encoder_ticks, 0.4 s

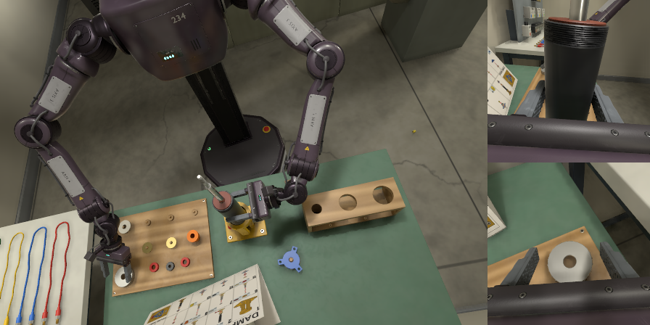R joints 62 58 -112 67 -2 -26 -60, 609 -512 768, 67 -32 -67, -43 -90 0, 85. L joints 64 30 -102 63 4 59 -119, 548 -25 929, -9 -99 -10, -100 10 0, 60. Torso joints 764. Base. Camera 816 132 1745, -44 -8 -89, 25 95 -21
2753,2704,779,2806,2026,1753,1365,85,2775,2387,891,2764,2097,2717,691,60,764,0,0,2048

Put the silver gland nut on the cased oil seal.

2701,2643,778,2715,2061,1777,1381,85,2775,2387,892,2764,2095,2717,693,50,764,0,0,2048
